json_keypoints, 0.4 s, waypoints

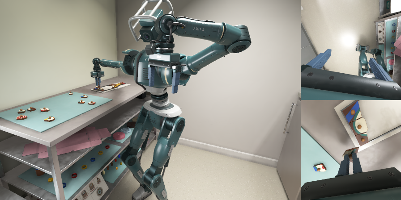R 106 -666 947, 0 0 -100, -100 0 0, 11. L 318 375 1180, 0 0 -100, 0 -100 0, 110. Base. Camera 755 809 1335, -62 -71 -32, -76 65 3
{"right": {"points": [106.3, -665.7, 1067.5, 121.6, -665.5, 947.5, 90.7, -665.5, 947.5]}, "left": {"points": [317.9, 374.9, 1300.1, 318.2, 309.9, 1180.0, 318.0, 439.9, 1180.1]}, "base": [0.0, 0.0, 0.000]}

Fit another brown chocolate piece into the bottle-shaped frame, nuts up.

{"right": {"points": [46.7, -690.9, 1061.9, 59.9, -696.7, 941.9, 34.1, -684.4, 941.9]}, "left": {"points": [317.9, 375.0, 1299.6, 318.2, 310.1, 1179.6, 318.0, 440.1, 1179.6]}, "base": [-0.2, -0.1, 0.000]}
